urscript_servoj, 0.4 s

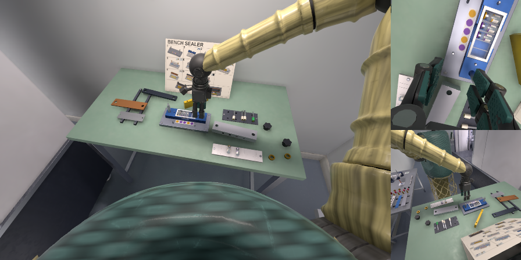R joints 121 26 48 115 -73 -56 -3, 645 -53 138, 1 0 -100, 97 -25 1, 52. Torso joints 716. Base. Head -3 54. Camera 123 -5 695, 59 -3 -81, -5 -100 0
servoj([2.1139, 0.4591, 0.8357, 2.0084, -1.2724, -0.9707, -0.0439])
rq_move(136)
set_torso([0.716])
set_base([0.000, 0.000, 0.0000])
set_head([-0.0549, 0.9404])

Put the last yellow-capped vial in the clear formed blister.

servoj([2.1678, 0.5789, 0.7359, 2.2170, -1.4005, -0.9225, 0.0633])
set_torso([0.714])
set_base([0.000, 0.000, 0.0001])
